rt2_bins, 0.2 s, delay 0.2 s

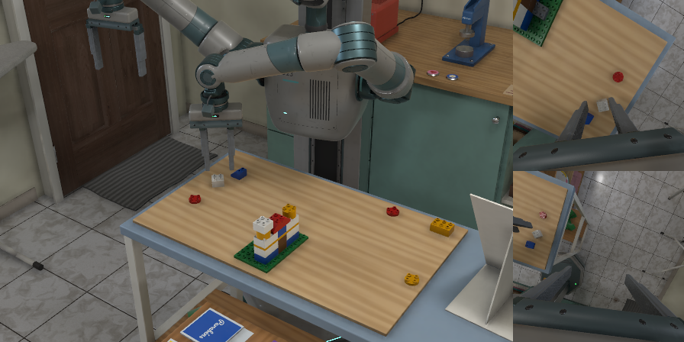R 420 -432 270, 0 0 -100, 0 -100 0, 128. L 510 -99 84, 1 1 -100, 41 -91 0, 50. Base. Camera 1887 647 1009, -78 -36 -52, -41 91 -3

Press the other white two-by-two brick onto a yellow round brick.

0 128 128 128 128 128 128 0 127 127 127 129 127 130 155 128 128 128
